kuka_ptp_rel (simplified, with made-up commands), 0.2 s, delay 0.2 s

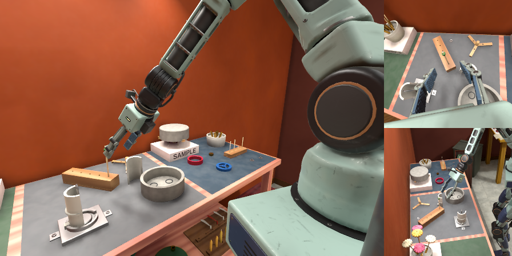R joints 4 34 40 120 53 -10 -76, 513 331 164, 46 45 -77, 70 -72 0, 73. Torso joints 417. Base. Camera -116 304 389, 91 -33 -26, -34 -94 1

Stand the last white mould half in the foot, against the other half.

PTP_REL {A1 -3.38, A2 -0.41, A3 -2.98, A4 -1.87, A5 10.17, A6 -3.52, A7 -2.33}
